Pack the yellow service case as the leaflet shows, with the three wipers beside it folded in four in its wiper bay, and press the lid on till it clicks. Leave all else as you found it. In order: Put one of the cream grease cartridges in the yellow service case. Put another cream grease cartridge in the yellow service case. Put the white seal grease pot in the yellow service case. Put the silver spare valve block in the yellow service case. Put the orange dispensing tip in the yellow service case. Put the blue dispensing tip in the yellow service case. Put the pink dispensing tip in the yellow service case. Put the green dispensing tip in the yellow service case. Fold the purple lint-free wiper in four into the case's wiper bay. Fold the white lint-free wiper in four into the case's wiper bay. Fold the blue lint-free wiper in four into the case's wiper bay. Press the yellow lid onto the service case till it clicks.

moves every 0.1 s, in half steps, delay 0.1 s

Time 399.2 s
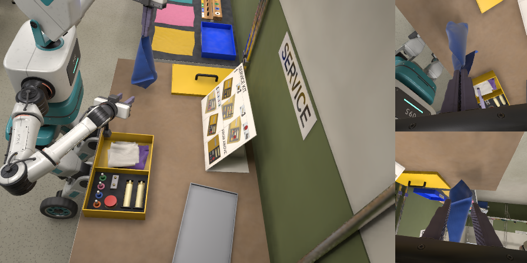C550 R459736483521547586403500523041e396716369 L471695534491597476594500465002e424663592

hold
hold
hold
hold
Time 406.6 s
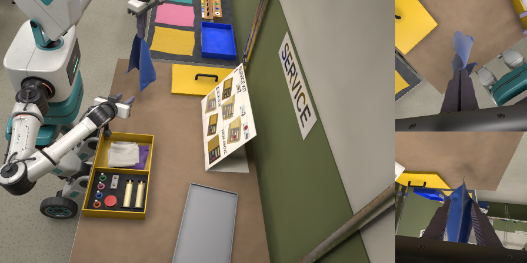C550 R459736483521547586403500523041e396716369 L467697535495600503446500416002e422658584

L506500501500538500500e495494492
L506498501502538502500
L506498501502536502500
L508500501502536502500e497496488
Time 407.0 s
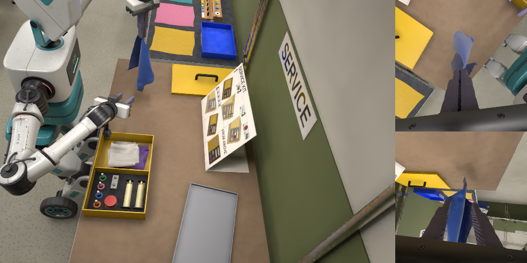C550 R459736483521547586403500524041e396716369 L468697535495600505425500434002e423658582

L508500501502538502500e493492483
L508498501504538500500
L510498501504538500500e501498486
L510498503504538502500e497494484
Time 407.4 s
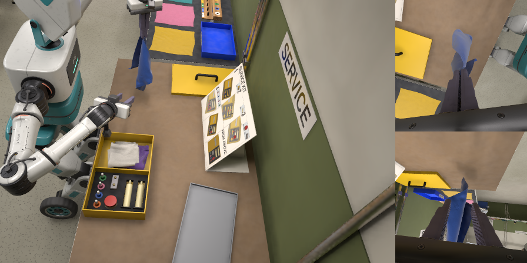C550 R459736483521547586403500524041e396716369 L470697535496600508409500458002e422657579

L508498501506536503500
L510498501506536501500
L512498501506538501500e495494484
L510498501506536501500e491492483
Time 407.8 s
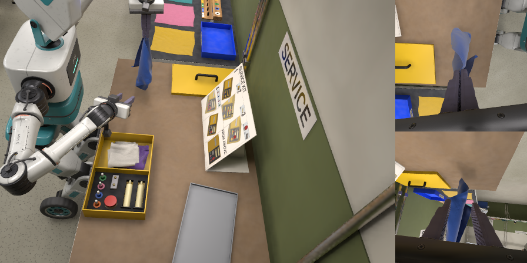C550 R459736483521547586403500523041e396716369 L472697536497599512402500481002e423656576

L508496501506532499500e497496490
L508498503504528498500e504500496
L506498501504526500500e502502498
L504498500504520500500
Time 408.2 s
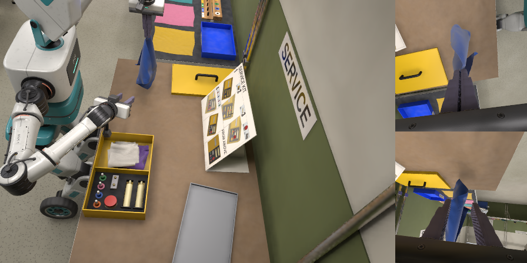C550 R459736483521547586403500523041e396716369 L474696536502599517400500508002e422656574

L504498500502514500500
L502500500502510500500
L502500500502506500500e492494495
Le492494495
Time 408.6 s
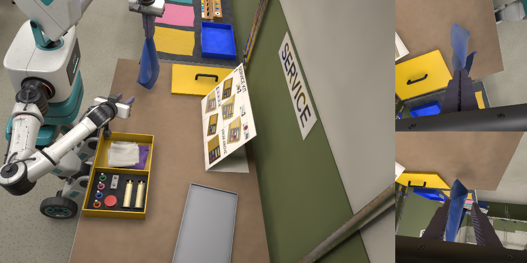C550 R459736483521547586403500523041e396716369 L475696536503598518402500518002e422655573

hold
hold
hold
hold
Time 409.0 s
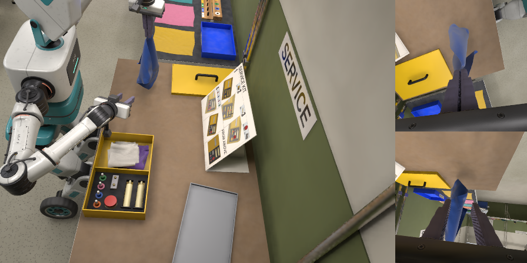C550 R459736483521547586403500523041e396716369 L475696536504598519402500519002e422655573

hold
hold
hold
hold
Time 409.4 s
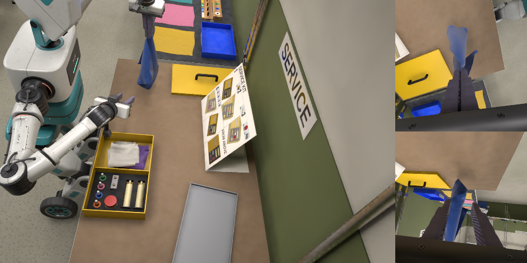C550 R459736483521547586403500523041e396716369 L475696536503598519402500519002e422655573

L500500500500502500500
hold
hold
hold
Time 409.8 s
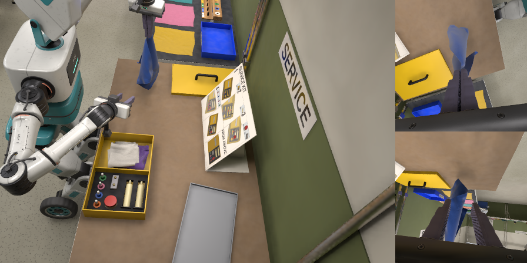C550 R459736483521547586403500523041e396716369 L475696536504598519402500519002e422655573

hold
hold
hold
hold
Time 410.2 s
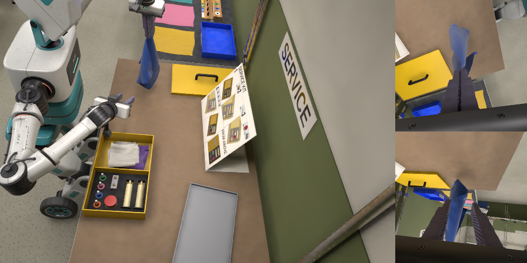C550 R459736483521547586403500523041e396716369 L475696536504598519402500519002e422655573

hold
hold
hold
hold
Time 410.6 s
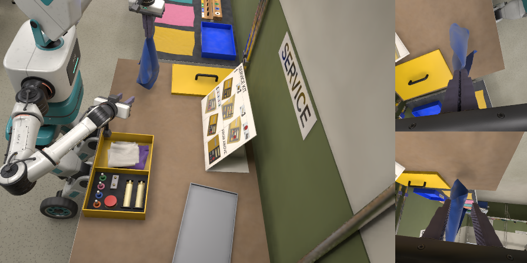C550 R459736483521547586403500523041e396716369 L475696536504598519402500519002e422655573

hold
hold
hold
hold
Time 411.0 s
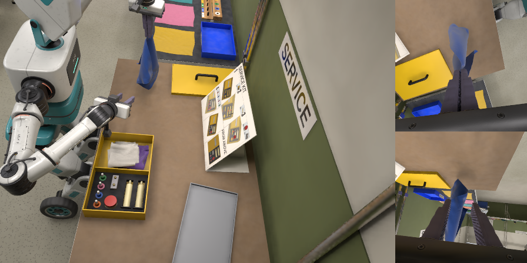C550 R459736483521547586403500523041e396716369 L475696536504598519402500519002e422655573

hold
hold
hold
hold
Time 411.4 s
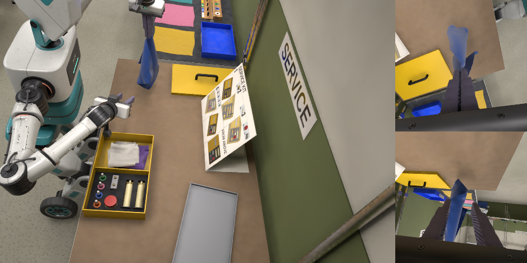C550 R459736483521547586403500523041e396716369 L475696536504598519402500519002e422655573

L502500500500504500500
L504500500502508498500
L506500503504516496500
L508498501504524496500
L510498501504526496500
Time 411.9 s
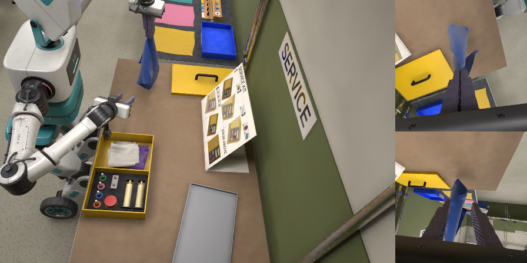C550 R459736483521547586403500523041e396716369 L476696536507598520404501528002e422655573

L510500503506528497500
L510500503506528497500
L510498501506528497500
L510498501506528497500
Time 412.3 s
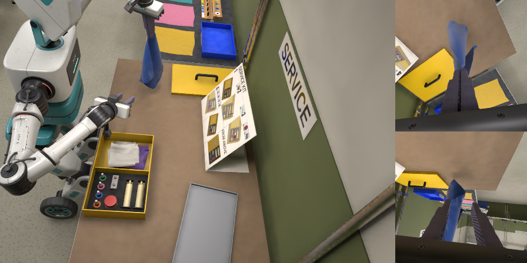C550 R459736483521547586403500523041e396716369 L478696537513597522411502545002e421655575

L510498501506528495500
L508500501506528495500e489494509
L508498499506528497500
L510498499506528497500
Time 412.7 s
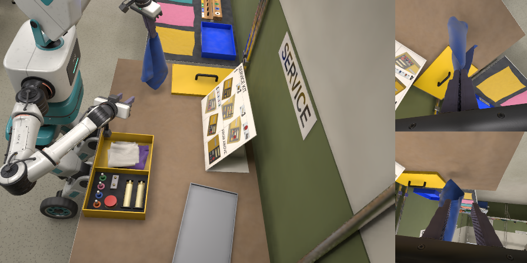C550 R459736483521547586403500523041e396716369 L480695537522595523424502565002e420654577

L512498501506528497500
L510500501506528495500
L510500501505526494500
L510498501503526492500
